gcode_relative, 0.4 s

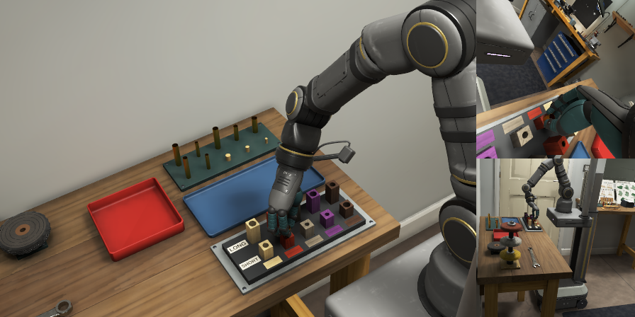R 335 146 887, -1 -2 -100, -41 91 -2, 7, tips 13 29 105, 20 48 105, 6 49 105. Base. Camera -251 511 1673, 67 -33 -67, -50 -86 -8

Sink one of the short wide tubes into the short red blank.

G91 G1 X-0.2 Y0.3 Z-3.2 A0.0 B0.0 C0.0 S0.0
